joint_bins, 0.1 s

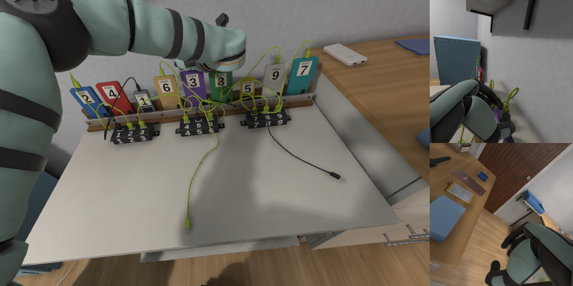R joints 157 83 -124 122 -132 139 -89, 445 -327 215, 0 0 -100, -1 -100 0, 15, tips 14 20 91, 14 59 92, 6 36 62. L joints 132 41 -124 76 -143 111 -32, 717 259 187, 74 29 -60, 34 -94 -4, 3, tips 17 -27 91, 16 -48 92, 5 -38 53. Torso joints 120. Base. Head 16 33. Camera 236 24 436, 60 23 -76, 26 -96 -8

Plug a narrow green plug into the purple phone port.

128 128 128 128 128 128 128 49 128 128 128 128 128 128 128 128 128 127 128 128 128 128 128 129 0 128 128 128 128 128 128 128 128 128 128 128 128 128 128 128
